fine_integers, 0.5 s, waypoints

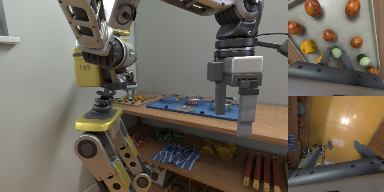R 376 -413 212, 0 0 -100, 0 -100 0, 110. L -23 628 20, 4 -10 -99, -91 -41 1, 34. Base. Camera 239 -756 332, -10 97 -20, 99 10 -4
37605,-41323,21179,31415,1,-2,11000,-2252,62822,2009,25783,-16771,1308,3368,0,0,0

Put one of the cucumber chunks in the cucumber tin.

37555,-41353,21244,31416,0,0,11000,-2207,62805,4281,25794,-16777,1311,2850,27,6,3
